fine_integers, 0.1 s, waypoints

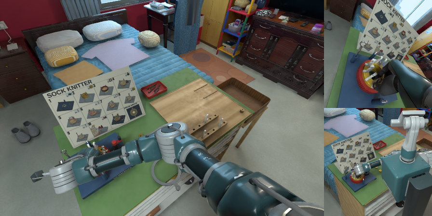R 491 154 94, 5 -2 -100, 97 -23 5, 0, tips 15 36 124, 16 58 126, 7 44 67, -10 41 59, -22 41 54. Base. Head -20 47. Camera 128 -28 746, 64 -23 -73, -34 -94 0
49061,15428,9436,24275,19200,340,0,1526,3578,12439,1575,5787,12584,682,4363,6699,-1034,4142,5890,-2150,4068,5378,0,0,0,-3487,8213

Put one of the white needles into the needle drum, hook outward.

48998,15328,9363,24281,19195,308,0,1537,3477,12424,1582,5896,12564,675,4356,6679,-969,4094,5942,-2101,4059,5376,8,-36,6,-3579,8223
